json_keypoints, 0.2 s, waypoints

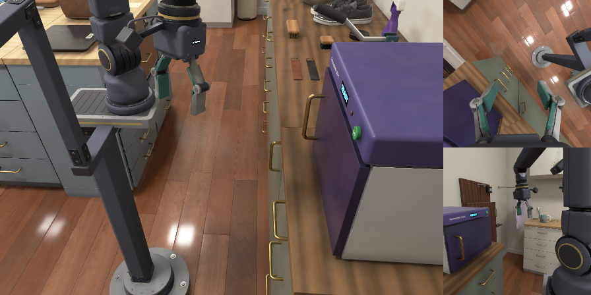R 314 -267 283, -9 -12 -99, -82 57 0, 76. Camera 442 -763 588, -9 77 -63, 100 9 -3
{"arm": {"points": [323.9, -252.4, 402.0, 353.1, -294.3, 283.3, 274.3, -239.6, 283.3]}}

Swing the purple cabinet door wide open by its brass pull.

{"arm": {"points": [339.2, -221.9, 392.1, 372.1, -263.8, 274.3, 286.0, -221.4, 274.3]}}
